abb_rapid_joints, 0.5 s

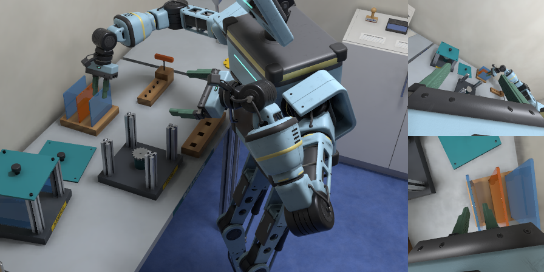R joints 68 72 -65 92 89 -72 -28, 470 -450 135, 21 21 -96, 71 -71 0, 30. L joints 72 59 -14 131 93 -69 -137, 378 196 530, 61 -73 -29, -63 -68 39, 110. Torso joints 515. Base. Camera 792 1301 1325, -31 -72 -62, -93 37 3
T_ROB_R: MoveAbsJ [68.3,71.9,-64.6,91.8,89.0,-71.8,-28.3], vmax, fine, tool0;
T_ROB_R: g_MoveTo 29.8;
T_ROB_L: MoveAbsJ [71.6,58.7,-13.6,131.1,93.2,-68.9,-137.3], vmax, fine, tool0;
T_ROB_L: g_MoveTo 110.0;
Set_torso [514.9];
Set_base [0.0,0.0,0.0];

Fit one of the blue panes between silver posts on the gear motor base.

T_ROB_R: MoveAbsJ [67.9,71.6,-64.7,91.6,88.7,-71.3,-28.3], vmax, fine, tool0;
T_ROB_R: g_MoveTo 0.0;
Set_base [-0.1,0.2,0.0];
